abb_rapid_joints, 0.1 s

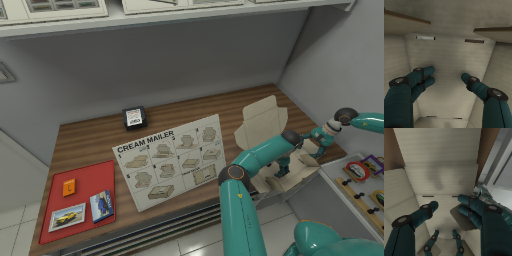R joints 79 86 -79 99 -73 65 13, 458 -349 897, 3 22 -97, -97 -22 -8, 37, tips 0 -27 145, 12 26 147, -12 27 147. L joints 94 5 -75 63 -99 79 90, 439 -171 860, 1 -11 -99, 97 22 -2, 50, tips 0 34 146, 12 -33 146, -12 -33 146. Torso joints 470. Base. Camera 175 320 1605, 62 -20 -76, -29 -96 1
T_ROB_R: MoveAbsJ [78.9,85.7,-79.2,98.9,-73.2,65.0,12.9], vmax, fine, tool0;
T_ROB_R: g_MoveTo 36.9;
T_ROB_R: Set_thumb [0.0,-27.1,145.2];
T_ROB_R: Set_index [11.5,26.4,146.6];
T_ROB_R: Set_middle [-11.5,27.5,146.8];
T_ROB_L: MoveAbsJ [94.3,5.0,-74.6,63.4,-98.8,79.3,89.7], vmax, fine, tool0;
T_ROB_L: g_MoveTo 50.1;
T_ROB_L: Set_thumb [0.0,34.2,145.6];
T_ROB_L: Set_index [11.5,-33.1,146.4];
T_ROB_L: Set_middle [-11.5,-32.9,146.5];
Set_torso [469.9];
Set_base [0.0,0.0,0.0];

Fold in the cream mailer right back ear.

T_ROB_R: MoveAbsJ [77.3,83.7,-77.5,88.1,-69.0,66.2,0.3], vmax, fine, tool0;
T_ROB_R: g_MoveTo 37.0;
T_ROB_R: Set_thumb [0.0,-27.4,145.3];
T_ROB_R: Set_index [11.5,26.9,146.2];
T_ROB_R: Set_middle [-11.5,26.2,146.8];
T_ROB_L: MoveAbsJ [93.7,4.9,-75.6,63.8,-100.2,78.1,90.6], vmax, fine, tool0;
T_ROB_L: g_MoveTo 53.2;
T_ROB_L: Set_thumb [0.0,34.2,145.8];
T_ROB_L: Set_index [11.5,-38.6,148.8];
T_ROB_L: Set_middle [-11.5,-32.1,146.4];
Set_torso [469.0];
Set_base [0.0,0.1,0.0];
